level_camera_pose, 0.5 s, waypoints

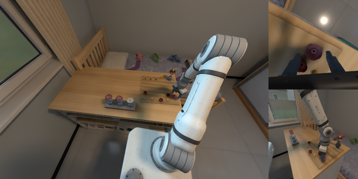R 382 704 481, 0 100 0, 44 0 -90, 61. Base. Camera 757, 0 79 61, 100 0 0
R596676370500600500544500410061 B500500500

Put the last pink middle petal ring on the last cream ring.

R596681370500600500544500410021
